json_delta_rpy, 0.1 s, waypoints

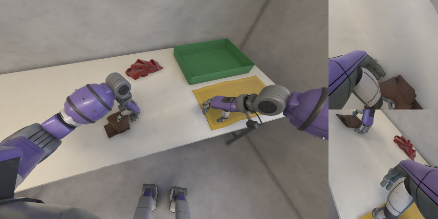R 398 -188 101, 0 0 -100, 57 82 0, 51, tips 15 14 124, 21 80 125, 4 80 125, -12 80 121. L 375 222 37, -33 52 -79, -42 67 62, 56, tips 15 -11 124, 21 -82 126, 4 -83 125, -13 -83 121. Base. Head 5 58. Camera 124 6 566, 53 5 -85, 9 -100 0

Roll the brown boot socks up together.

{"right": {"position": {"x": 0.0, "y": -0.2, "z": -0.5}, "rotation": {"roll": -0.1, "pitch": 0.3, "yaw": -0.5}, "thumb": {"thumb_x": 0.1, "thumb_y": 0.1, "thumb_z": 0.0}, "index": {"index_x": 0.0, "index_y": 0.3, "index_z": 0.0}, "middle": {"middle_x": 0.0, "middle_y": 0.8, "middle_z": 0.0}, "ring": {"ring_x": 0.0, "ring_y": -0.4, "ring_z": 0.0}}, "left": {"position": {"x": -2.3, "y": 3.7, "z": -3.9}, "rotation": {"roll": -0.5, "pitch": -0.4, "yaw": 0.0}, "grip": 0.48, "thumb": {"thumb_x": 0.0, "thumb_y": -5.0, "thumb_z": 0.0}, "index": {"index_x": 0.0, "index_y": 6.2, "index_z": 0.0}, "middle": {"middle_x": 0.0, "middle_y": 6.4, "middle_z": 0.0}, "ring": {"ring_x": 0.0, "ring_y": 6.4, "ring_z": 0.0}}, "base": {"forward": 0.1, "left": 0.1, "turn_left": 0.0}, "head": {"pan": 0.9, "tilt": -0.4}}
